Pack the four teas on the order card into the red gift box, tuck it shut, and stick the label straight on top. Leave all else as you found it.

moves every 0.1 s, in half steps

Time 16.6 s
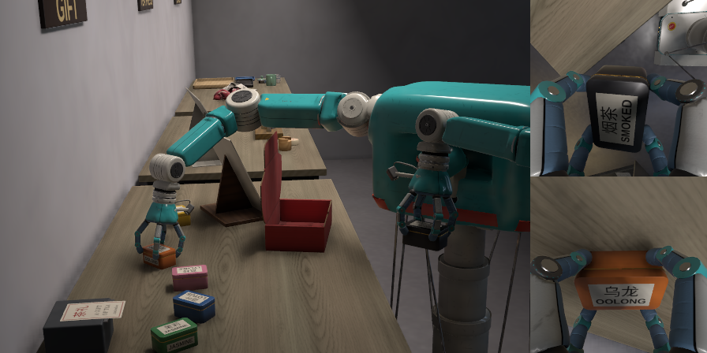C515 R429657670485598485502485401076t500455623i545500623m500544623r456500623e486576723 L578618586487598484484514598071t500543623i541500623m500459623r458500623e636570543

Rt500506499i481500496m500482496r519500496 Lt499491499i487501498m494517497r521501495
R500496500t500511499i478500496m500479496r521500496 Lt499491499i487501498m494517497r521501495
R500488500r518500496 Lt499491499i487501498m494517497
R502478499i479500496 Lt499491499i487501498m494517497
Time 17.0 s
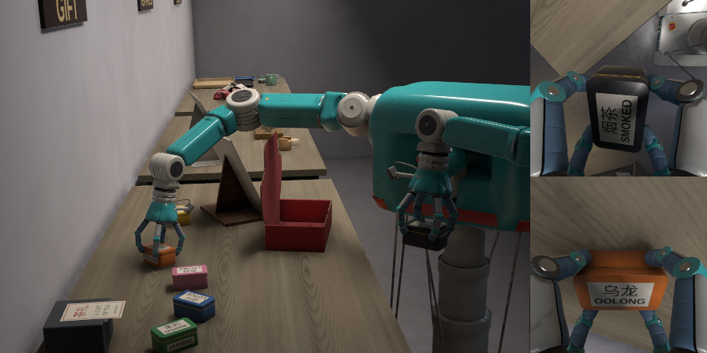C515 R429656669485598485502485401072t500455623i543500623m500541623r460500623e486576723 L578618586487598484484514598071t500543623i541500623m500459623r458500623e636570543

R502462501 Lt499491499i487501498m494517497r522501495
R504446501r517500497 Lt499491499i487501498m494517497r522501495
R524438489500496500500 Lt499491499i487501498m494517497r521501495
R549438475500492500500 Lt499491499i487501498m494517497r521501495
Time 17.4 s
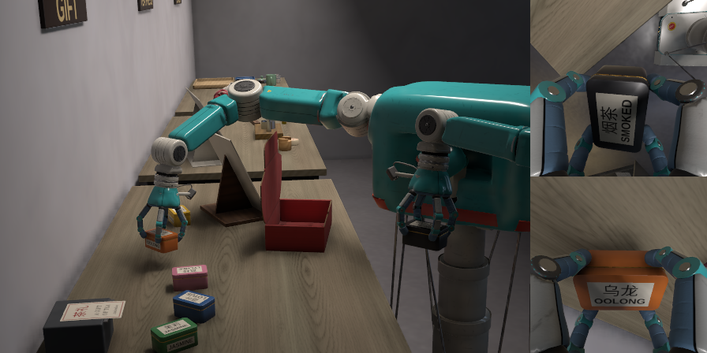C515 R433645667486598485504485401072t500455623i543500623m500541623r460500623e487570725 L578618586487598484484514598071t500543623i541500623m500459623r458500623e636570543

R571448464500490500500 Lt499491499i487501498m494517497r521501495
R585456457500488500500 Lt499491499i487501498m494517497r522501495
R590462454500488500500 Lt499491499i487501498m494517497r522501495
R588464454499488498500 Li487501498m494517497r521501495
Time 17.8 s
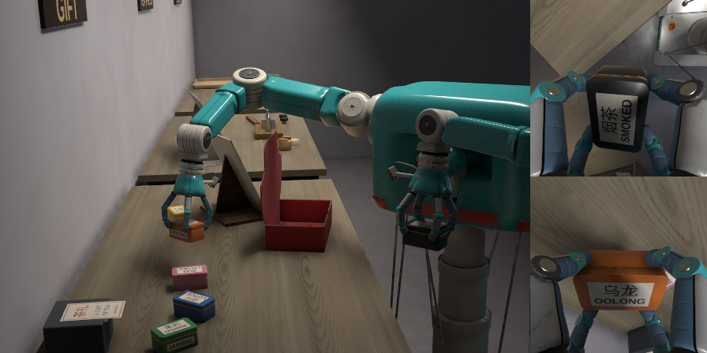C515 R451636657487598484512485402072t500455623i543500623m500541623r460500623e489562728 L578618586487598484484514598071t500543623i541500623m500459623r458500623e636570543

R591464455499488498500 Li487501498m494517497r521501495
R591462455500488500500 Li487501498m494517497
R589460456500488500500m501482497 Li487501498m494517497
R588460454499488498500m501482497e492496480 Li487501498m494517497
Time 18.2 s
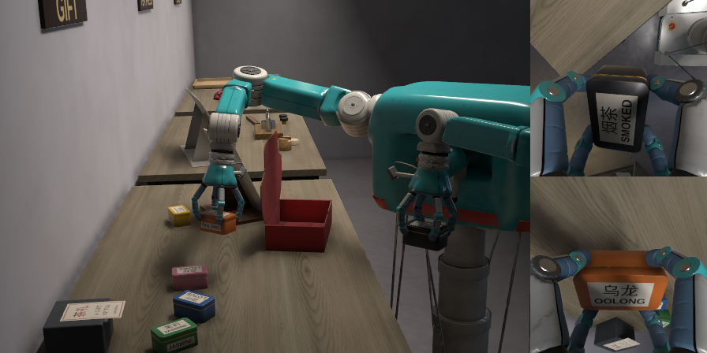C515 R471628647488598483521485403072t500455623i543500623m500541623r460500623e489561727 L578618586487598483484514598071t500543623i541500623m500459623r458500623e636570543

R589458456499488498500m501482497e488504474 Li487501498m494517497
R589456456500488500500m501482496 Lm493517497
R587458457500488500500m502482496 Lm493517497
R585456457499488498500m502482496 Lm493517497
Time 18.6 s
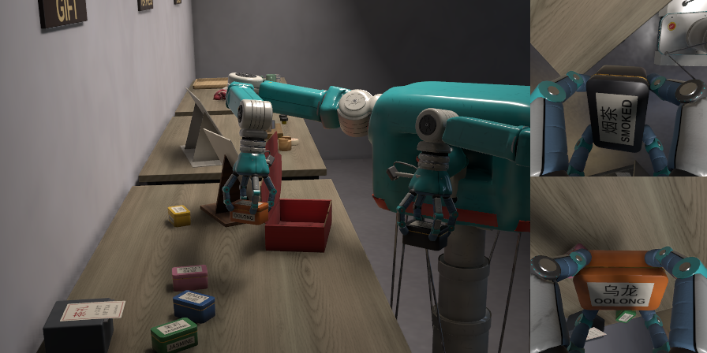C515 R490619637490598481530485406072t500455623i543500623m500541623r460500623e485563720 L578618586487598483484514598071t500543623i541500623m500459623r458500623e636570543

R585454455499488498500m502482496 Lm493517497
R587454455500488500500m502482496 Lm493517497
R587452457500488500500m502482496 Li488501498m493517497
R585452457499488498500m502482496 Lm493517497
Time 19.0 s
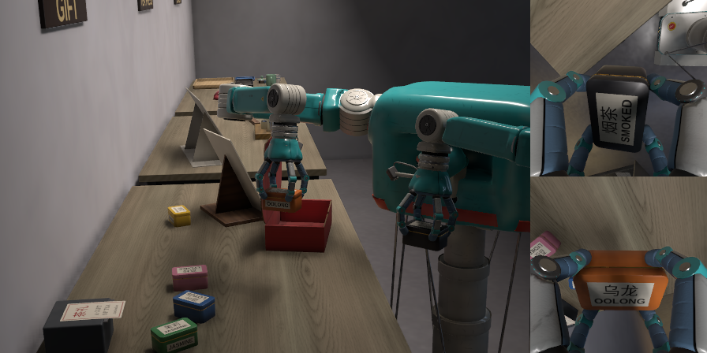C515 R509609627492598481538485409072t500455623i543500623m500541623r460500623e481568703 L578618586487598483484514598071t500543623i541500623m500459623r458500623e636570543

R585452455499488498500m502482496 Lm493517497
R585454455500486500500m502482496 Lm493517497
R577460458500488500500m502482496e511482400 Lm493517497
R568466462500490500500m502482496e514480416 Lm493517497
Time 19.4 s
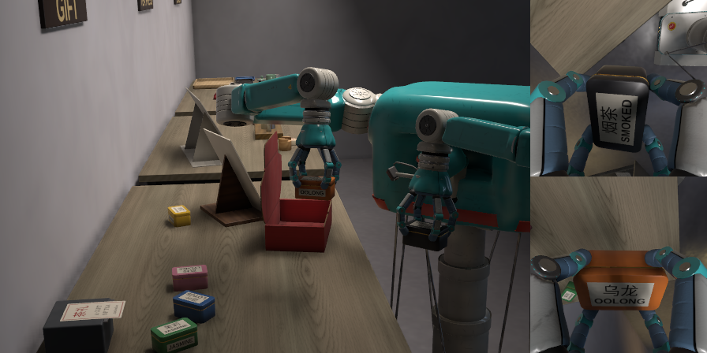C515 R527600617494598480546485413072t500455623i543500623m500541623r460500623e481566680 L578618586487598484484514598071t500543623i541500623m500459623r458500623e636570543

R556472470500492500500m503482496e516490428 Lm493517497
R542478479499494498500i479499495m503482496r517499496e514494450 Lm493517497
R522488489499496498500i479499495m503482496r517499496 Lm493517496
R508494498i479499495m503482496r517499496 Lm493517496
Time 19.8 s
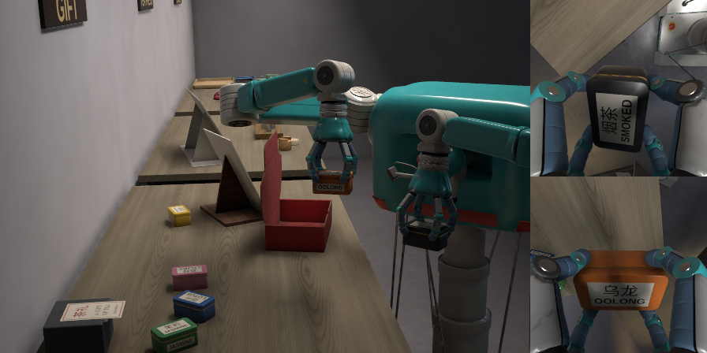C515 R534596612495598480550485415072t500455623i543500623m500541623r460500623e484564668 L578618586487598484484514598071t500543623i541500623m500459623r458500623e636570543

Ri479499496m503482496r517499497 Lm493517496
R501498502i479499496m503482496r517499497 Lt499491498m493516497
Ri479499496m503482496r517499497 Lt499491498m493516497
Ri479499496m503482497r517499497 Lm493516497
Ri479499495m503482496r517499496 Lt499491499m493516497 B497500496
Ri479499496m503482496r517499496 Lt499491499m493516497 B485500485
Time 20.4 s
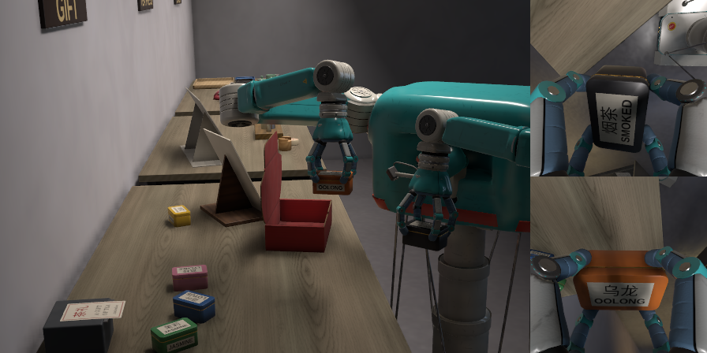C515 R534597613495598480550485415072t500456623i543500623m500541623r460500623e484564669 L578618586487598484484514598071t500543623i541500623m500459623r458500623e636570543

Ri479499496m504482496r517499496 Lt499491499m493516497 B470501468
R507492515i479499495m504482496r517499496 Lt499491499m493516497 B458500457
Ri479499495m504482496r516499496 L505494509t499491499m493516497 B452499451
Ri479499496m504482497r516499497 L500498500500502500500t499491499m493516497 B453498444
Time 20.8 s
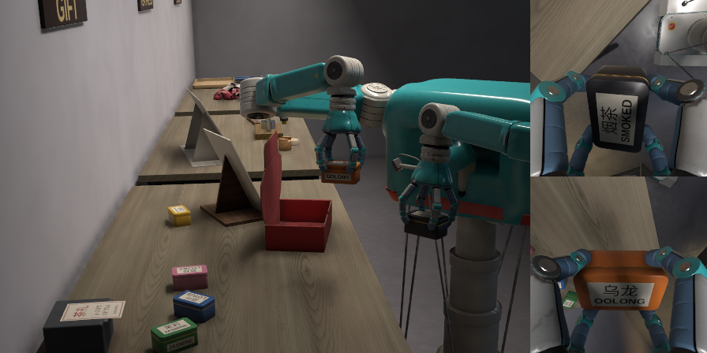C515 R542596636493598480541485410072t500455623i543500623m500541623r460500623e497564696 L583617604485598485494515599071t500543623i541500623m500459623r458500623e636570555

Ri479499496m504482497r516499497 Lt499491499m493516497 B461497446
Ri479499496m504482497r516499497 Lt499491499m493516497 B474496456
Ri479499496m504482496r516499497 Lt499491499m493516497 B488496467
Ri478499496m504482496r516499497 Lt499491499m493516497 B498496474
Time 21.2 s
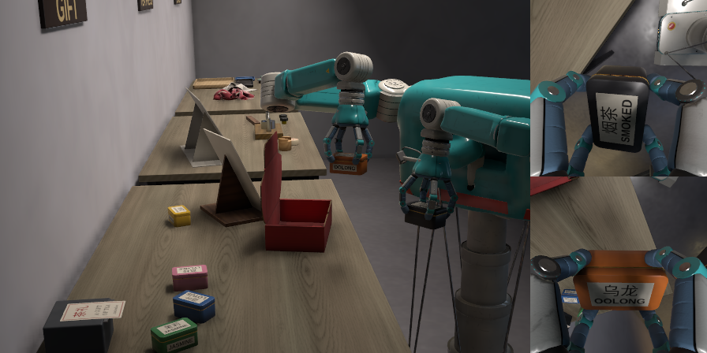C515 R547596653491598481532485407072t500456623i543500623m500541623r460500623e508564717 L585617618484598486505515599071t500543623i541500623m500459623r458500623e632570564

Ri478499496m504482496r516499497 Lm493516497 B502496479
Ri478499495m504482496r516499497 Lm493516497 B503495478
Ri478499495m504482496r516499497 Lm493516497 B503494474
Ri478499495m504482496r516499497 Lm493516497 B504493467
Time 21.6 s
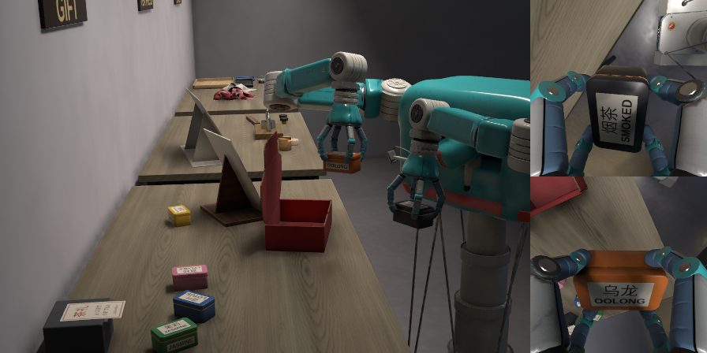C515 R544596659490598482524485404072t500456623i543500623m500541623r460500623e511564726 L579618621483598488513514598071t500543623i541500623m500459623r458500623e622570563

Ri478499495m504482496r516499497 Lm493516497 B506492459
Ri478499495m504482496r516499497 Lm493516497 B507490453
Ri478499495m504482496r516499497 Lm493516497 B507489449
Ri478499495m504482496r516499497 Lm493516497 B508487446
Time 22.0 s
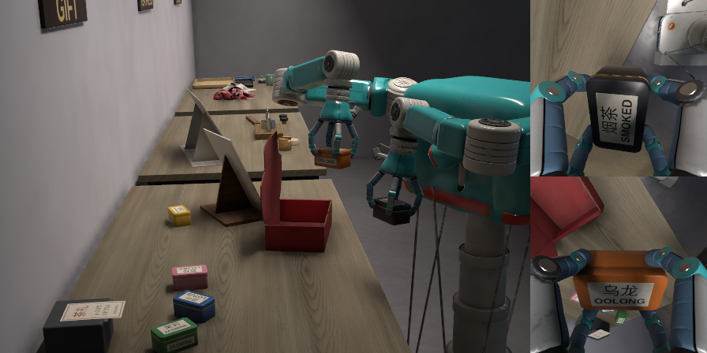C515 R539596672487598484508485401072t500456623i543500623m500541623r460500623e518564744 L567618629481598491529514595071t500543623i541500623m500459623r458500623e600570565

Ri478499495m504482496r516499497 Lm493516497 B509484443
Ri478499495m504482496r516499497 Lm493516497 B509482442
Ri478499495m504482496r516499497 Lm493516497 B509480443
Ri478499495m504482496r516499497 Lm493516497 B509477443
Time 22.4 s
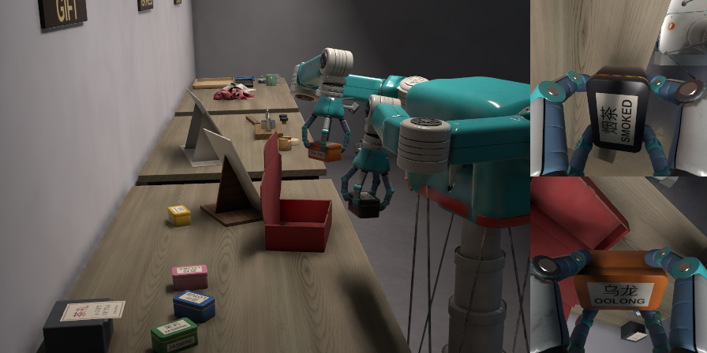C515 R536596691483598487484485402072t500456623i543500623m500541623r460500623e533564766 L553618642480598496551514585071t500543623i541500623m500459623r458500623e570570572

R501498502i478499495m504482496r515499497 Lm493516497 B509474443
Ri478499495m504482496r515499497 L499498502m493516497 B509472442
Ri478499495m504482496r515499497 Lm493516497 B509469443
Ri478499495m505482496r515499497 Lm493516497 B508466446
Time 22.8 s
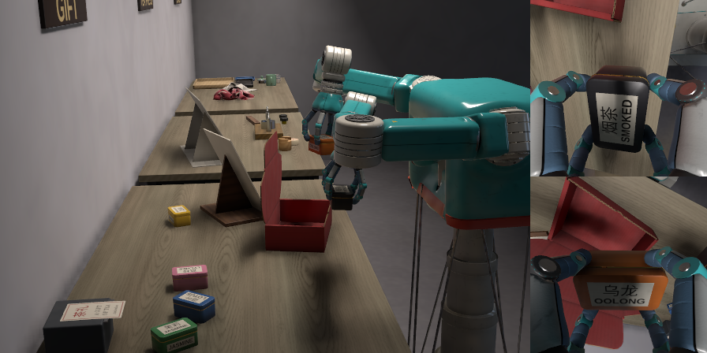C515 R537596711481598492461485409072t500456623i543500623m500541623r460500623e552564784 L542618659479598501570514570071t500543623i541500623m500459623r458500623e542570587

Ri478499495m505482496r515499497 Lm493516497 B508463448
Ri478499495m505482496r515499497 Li488501498m493516497 B507460452
Ri478499495m505482496r515499497 Li488501498m493516497 B507458457
Ri478499495m505482496r515499497 Li488501498m493516497 B508455463
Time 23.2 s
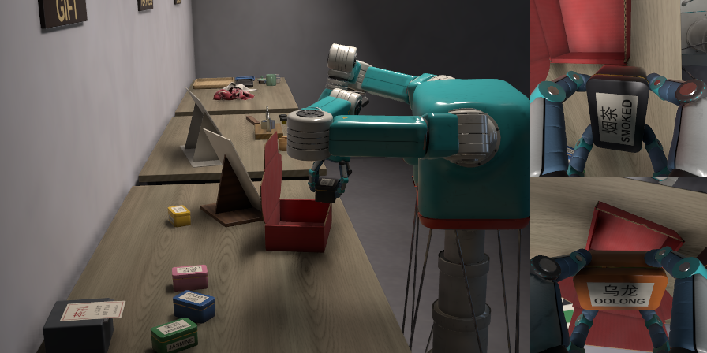C515 R542596727480598496443485419072t500456623i543500623m500541623r460500623e572564796 L536618676480598505583514554071t500543623i541500623m500459623r458500623e520570605

Ri478499495m505482496r515499497 Li488501498m493516497 B509453469
R498498501i478499495m505482496r515499497 Li488501498m493516497 B509451474
Ri478499495m505482496r515499497 Li488501498m493516497 B510450482
Ri478499495m505482496r515499497 Li488501498m493516497 B510448491
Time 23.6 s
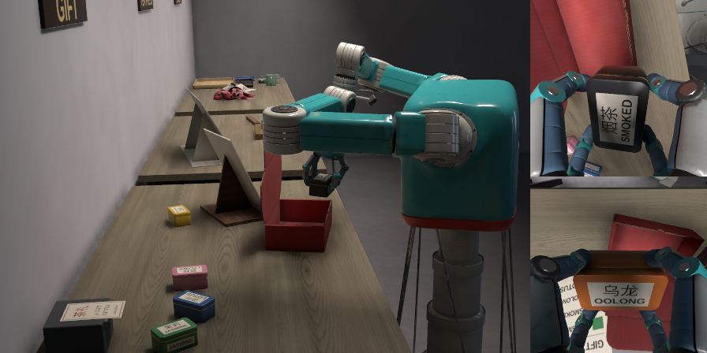C515 R548596737479598499432485428072t500456623i543500623m500541623r460500623e588564801 L534618687481598508590514541071t500543623i541500623m500459623r458500623e509570620

Ri478499495m505482496r515499497 Li488501498m493516497 B509447498
Ri478499495m505482496r515499497 L502498499500498500500i488501498m493516497 B507446507
Ri478499495m505482496r515499497 Li488501498m493516497
Ri478499495m505482496r515499497 Li488501498m493516497
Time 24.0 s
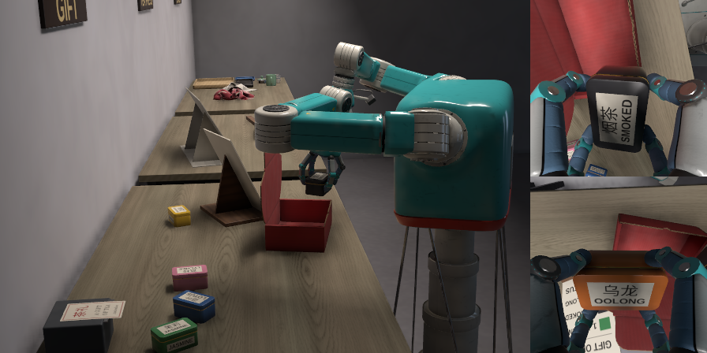C515 R546597738479598499431485429072t500456623i543500623m500541623r460500623e587564802 L532618689481598508590514541071t500543623i541500623m500459623r458500623e507570621

R501496498i478499495m505482496r515499497 L501496498i488501498m493516497
Ri478499495m505482496r515499497 Li488501498m493516497r521501495
Ri478499495m505482496r514499497 Li488501498m493516497r521501495
Ri478499495m505482496r514499497 Li488501498m493516497r521501495
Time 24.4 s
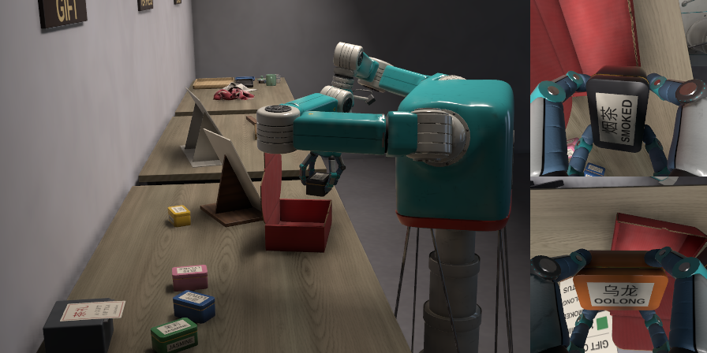C515 R547597739479598499431485429072t500456623i543500623m500541623r460500623e588564801 L533618689481598508590514541071t500543623i541500623m500459623r458500623e507570622

Ri478499495m505482496r514499497 Li488501498m493516497r521501495
Ri478499495m505482496r514499497 Li488501498m493516497r521501495
Ri478499495m505482496r514499497 Li488501498m493516497r521501495
Ri478499495m505482496r514499497 Li488501498m493516497r521501495
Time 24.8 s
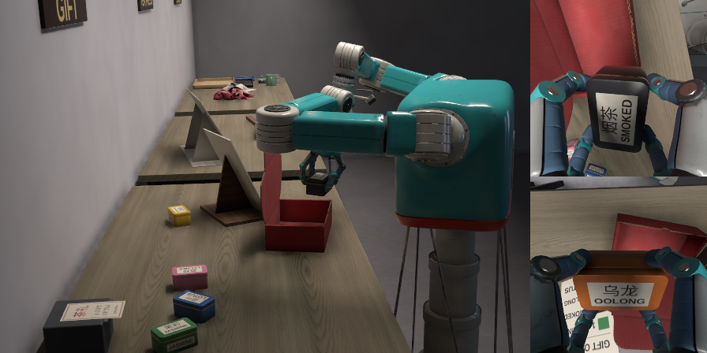C515 R547596739479598499431485429072t500456623i543500623m500541623r460500623e588564801 L532618689481598508590514541071t500543623i541500623m500459623r458500623e506570622

Ri478499495m505482496r514499497 L500498500i488501498m493516497r521501495 B500500499
Ri478499495m505482496r514499497 L490508509500496500500i488501498m493516497r521501495
R507496502i478499495m505482496r514499497 L480522523500492500500i488501498m493516497r521501495
R497498497i478499495m505483496r514499497 L458538527500484500500i488501498m493516497r521501495
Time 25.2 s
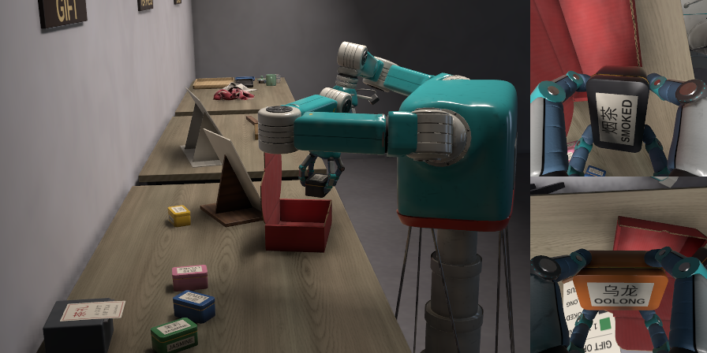C515 R549596739479598499430484430072t500456623i543500623m500541623r460500623e590564801 L531620692481598507589514543071t500543623i541500623m500459623r458500623e507572623

R493498496500498500500i478499495m505483496r514499497 L447548531500482500500i488501498m493516497r521501495
Ri478499495m506483496r514499497 L456546534501484502500i488501498m493516497r521501495
Ri478499495m506483496r514499497 L464540534501486502500i488501498m493516497r521501495
R504498501500502500500i478499495m506483496r514499497 L466532527501488502500i488501498m493516497r521501495
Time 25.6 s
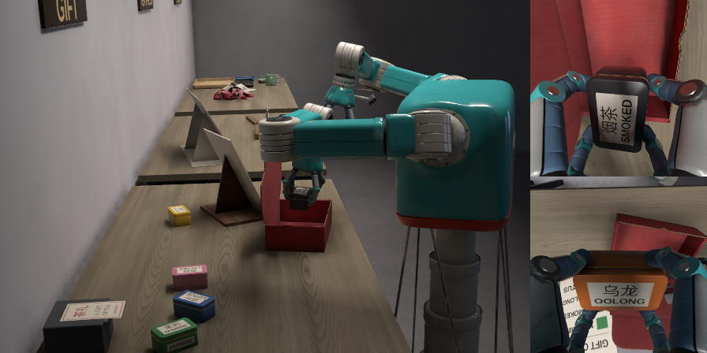C515 R547596738479598499431484429072t500456623i543500623m500541623r460500623e588564801 L520631698480598504583515555071t500543623i541500623m500459623r458500623e508578627

R501498502i478499495m506483496r514499497 L470524519500492500500i488501498m493516497r521501495
Ri478499495m506483496r514499497 L485510511i488501498m493516497r521501495
Ri478499495m506483496r514499497 Li488501498m493516497r521501495
Ri478499495m506483496r514499497 L504496499501500502500i488501498m493516497r521501495
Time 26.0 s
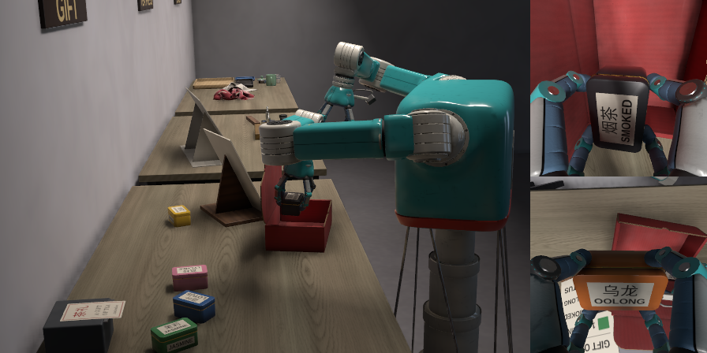C515 R547596739479598499431485430072t500456623i543500623m500541623r460500623e588564801 L515635701480598503581514557071t500543623i541500623m500459623r458500623e508580629

Rt501510499i478499495m506483497r514499498 Li488501498m493516497r521501495
Ri478499495m506483497r514499498 L500500500i488501498m493516497r521501495
R502498499i478499495m506483497r514499498 L496516501501500496500i488501498m493516497r521501495
Ri478499495m506482497r514499498 L490536503500498494500i488501498m493516497r521501495
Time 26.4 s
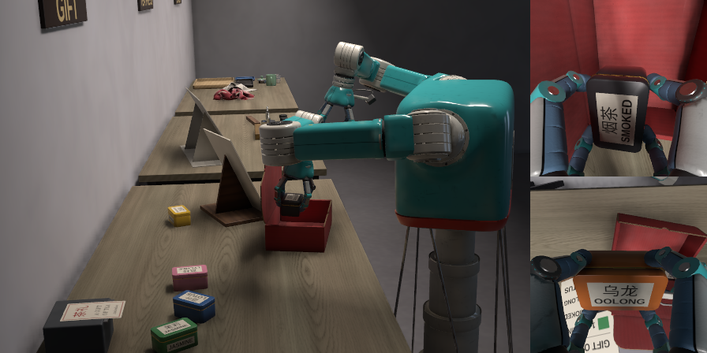C515 R547596739479598499431485430072t500456623i543500623m500541623r459500623e588564801 L515636701481598504581514558071t500543623i541500623m500459623r458500623e508581629

Ri478499495m506482497r514499498 L489548504i488501498m493516497r521501495
Ri478499495m506482497r514499498 L490556503499500498500i488501498m493516497r521501495
Ri478499495m506482496r514499497 L492554502i488501498m493516497r521501495
Ri478499495m506482496r514499497 L494550500i488501498m493516497r521501495
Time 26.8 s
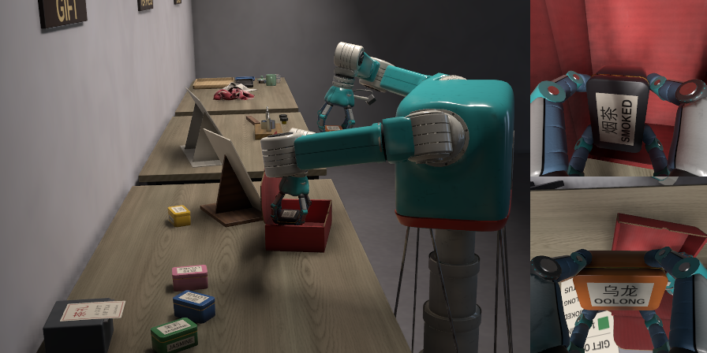C515 R547596739479598499431485430072t500456623i543500623m500541623r459500623e588564801 L512649702483598503580512558071t500543623i541500623m500459623r458500623e510587629

Ri478499495m506482496r514499497 L496540499i488501498m493516497r521501495
Ri478499495m506482496r514499497 L498530501i488501498m493516497r521501495
Ri478499495m506482496r514499497 L502518499i488501498m493516497r521501495
Ri478499495m506482496r514499497 L502508499i488501498m493516497r521501495
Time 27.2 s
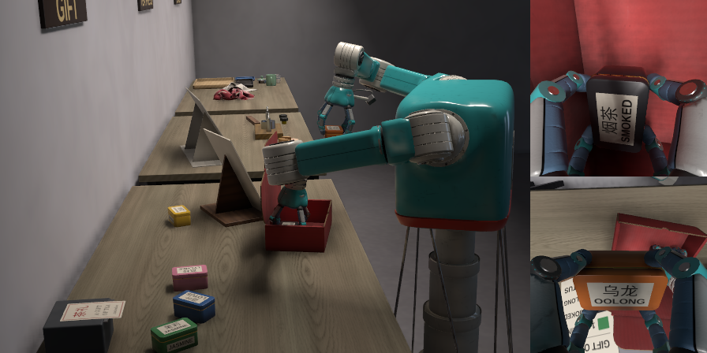C515 R547596739479598499431485430072t500456623i543500623m500541623r459500623e588564801 L511656702483598503580512558071t500543623i541500623m500459623r458500623e511591630

Ri478499495m506482496r514499497 L502502499i488501498m493516497r519501496
Ri478499495m506482496r514499497 Li488501498m493516497
Ri478499495m506482496r514499497 Li488501498m493516497r519501496
Ri478499495m506482496r514499497 Lt499491499i488501498m493516497r520501496
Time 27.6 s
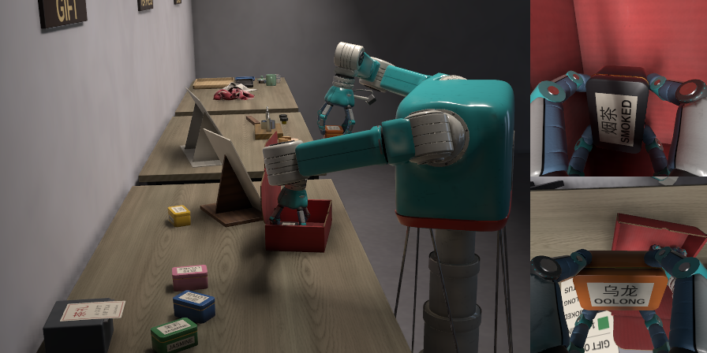C515 R547596739479598499431485430072t500456623i543500623m500541623r459500623e588564801 L511656702483598503580512558071t500543623i541500623m500459623r458500623e511591630

Ri478499495m506482496r514499497 Lt499493499i491500499m495513498r515500497
Ri478499495m506482496r514499497 Lt500498500i497500500m498504500r505500500
Ri478499495m506482496r514499497 Lt500501500i501500500m500499500r499500500
Ri478499495m506482496r514499497 Lt500502500i502500500m500498500r498500500
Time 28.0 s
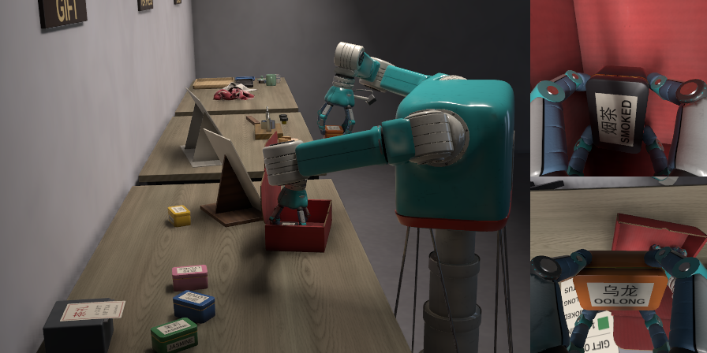C515 R547596739479598499431485430072t500456623i543500623m500541623r459500623e588564801 L511656702483598503580512558074t500544623i543500623m500457623r456500623e511591630

Ri478499495m506482496r514499497 Lt500503500i503500500m500497500r497500500
Ri478499495m506482496r514499497 Lt500504500i503500500m500497500r497500500
Ri478499495m506482496r514499497 Li503500500r497500500
Ri478499495m506482496r514499498 Lt500501500
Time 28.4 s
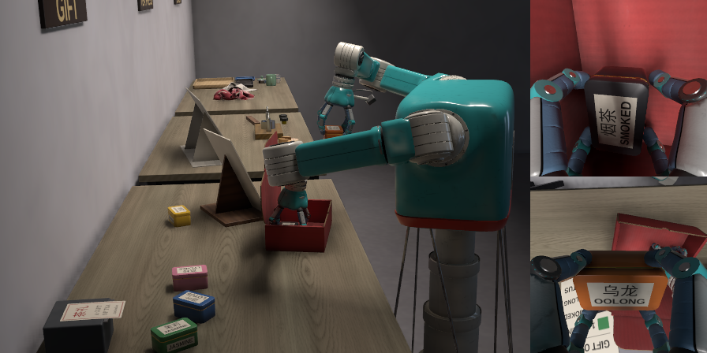C515 R547596739479598499431485430072t500456623i543500623m500541623r459500623e588564801 L511657702483598503580512558080t500548623i546500623m500454623r453500623e511592630

Ri478499495m506482496r513499498 Li502500500m500498500
Ri478499495m506482496r513499498 L502482499
Ri478499495m506482496r514499497 L502464499
Ri478499495m506482496r514499497 L504444499
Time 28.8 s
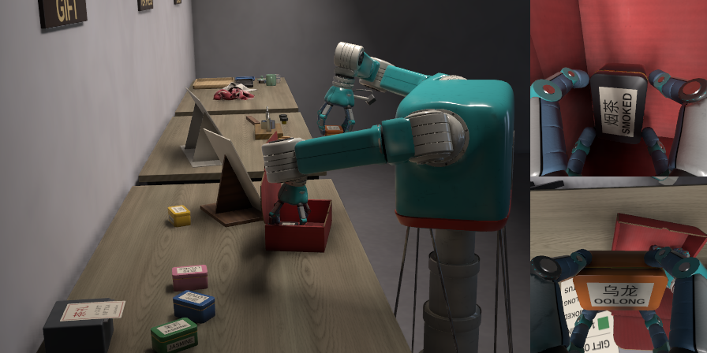C515 R547596739479598499431485430072t500456623i543500623m500541623r459500623e588564801 L511652702483598503580512558081t500548623i547500623m500453623r453500623e510590629

R499500498i478499495m506482496r514499497 L508430493500498500500
R489512493500502500500i478499495m506482496r513499498 L522434470502488499500
R477528486500504500500i478499495m506482496r513499498 L537450445503478497500
R464544478500508500500i478499495m506482496r513499498 L541468423502472493500
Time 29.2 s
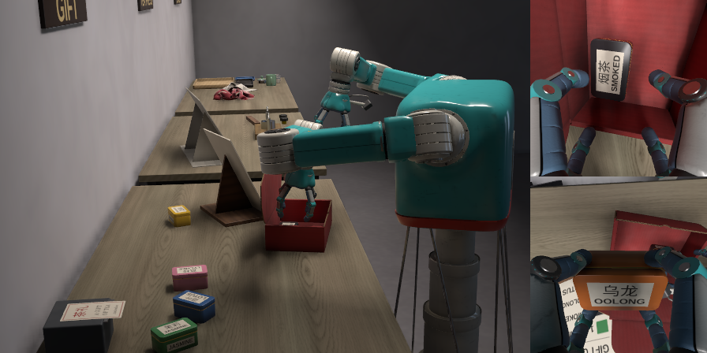C515 R543601737479598500429485431072t500456623i543500623m500541623r459500623e585567800 L517640694484599503574510567082t500548623i547500623m500453623r453500623e507583624

R456558474500508500500i478499495m506482496r513499498 L537480409502472493500
R451568471501508502500i478499495m506482496r513499498 L524486401503472495500
R449572472501510502500i478499495m506482496r513499498 L512490396503470495500
R451572471500510500500i478499495m507482496r513499498 L496492397502470493500
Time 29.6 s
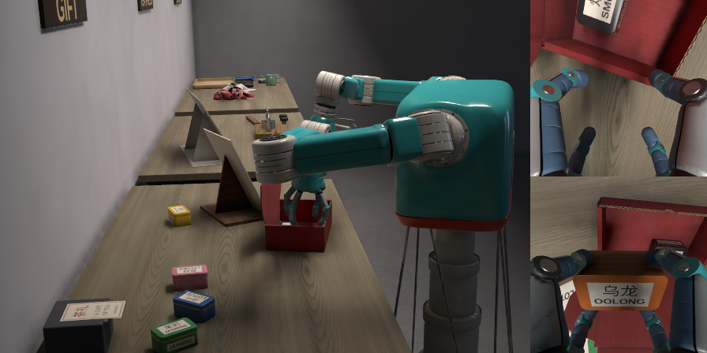C515 R533615731479598501425485436072t500456623i543500623m500541623r459500623e577575794 L521638675487599503559506580082t500548623i547500623m500453623r453500623e505583604

R454572472500510500500i478499495m507482496r513499498 L482492399502470493500
R458564477501508502500i478499495m507482496r513499498 L470492402500472494500
R463554482501508502500i478499495m507482496r513499498 L461492405501472496500
R469540488500506500500i478499495m507482496r513499498 L450492411501472496500
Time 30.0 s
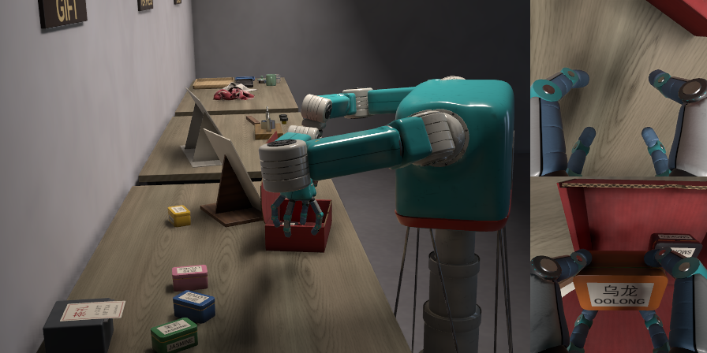C515 R522632726480598503420485441072t500456623i543500623m500541623r459500623e571584787 L513636650491600502538502593082t500548623i547500623m500453623r453500623e509580580

R475528495500504500500i478499495m507482496r513499498 L443492415501470496500
R485512498i478499495m507482496r513499498 L436492419501470496500
Ri478499495m507482496r513499498 L430492423501472496500
Ri478499495m507482496r513499498 L427494426501472496500
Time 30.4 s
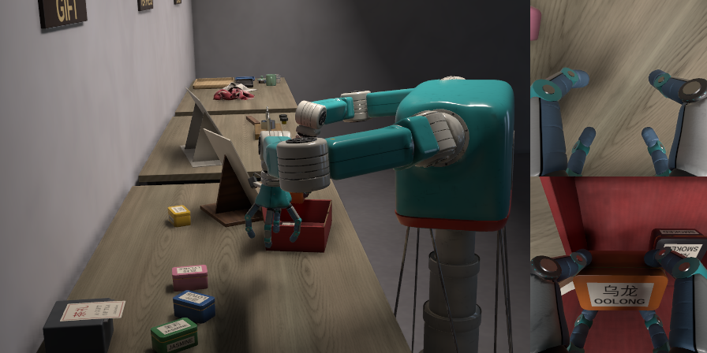C515 R519634726480598503420485442072t500456623i543500623m500541623r459500623e570586785 L498635632495600501516500599082t500548623i547500623m500453623r453500623e517576562

Ri478499495m507482496r513499498 L424496429499472496500
Ri478499495m507482496r513499498 L423498432499472496500
Ri478499495m507482496r513499498 L422500436499472496500
Ri478499495m507482496r513499498 L429504444499474496500
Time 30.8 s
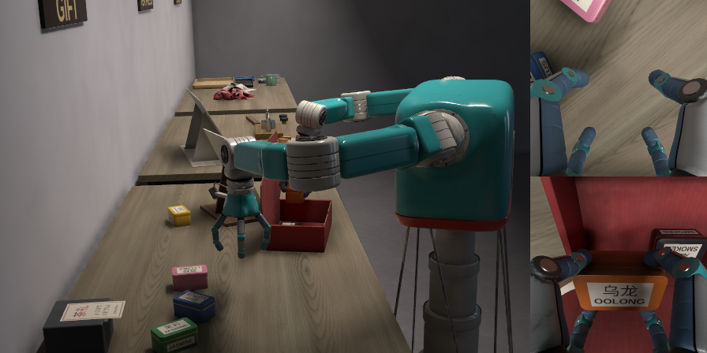C515 R520634726480598503420485442072t500456623i543500623m500541623r459500623e570586785 L481635618498600500494500600082t500548623i547500623m500453623r453500623e521574557

Ri478499495m507482496r513499498 L437506452499478498500
Ri478499495m507482496r513499498 L452512467499482498500
Ri478499495m507482496r513499498 L468514478498486499500
Ri478499495m507482496r513499498 L486510488
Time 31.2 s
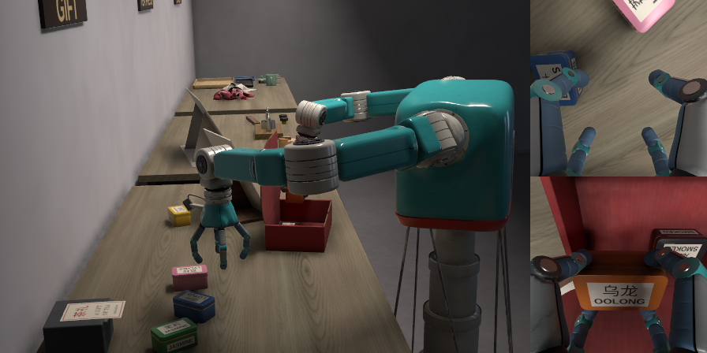C515 R519634726480598503420485442072t500456623i543500623m500541623r459500623e570586785 L472638611500600499482501598082t500548623i547500623m500453623r453500623e520576558

Ri478499495m507482496r513499498
Ri478499495m507482496r513499498 L502498499501500502500
Ri478499495m507482496r513499498
R502500499i478499495m507482496r513499498 L499496498t500504500i504500500m500496500r496500500
